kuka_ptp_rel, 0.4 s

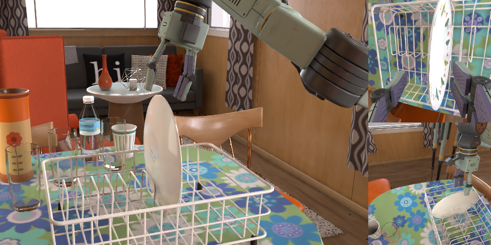R joints -6 110 68 77 -87 -109 -161, 737 -307 1051, 31 -1 -95, -95 0 -31, 60. Torso joints 572. Camera 1006 504 1200, -35 -90 -26, -93 36 1

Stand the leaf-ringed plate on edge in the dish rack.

PTP_REL {A1 2.08, A2 5.01, A3 -1.49, A4 -5.71, A5 -2.28, A6 -3.22, A7 2.19}
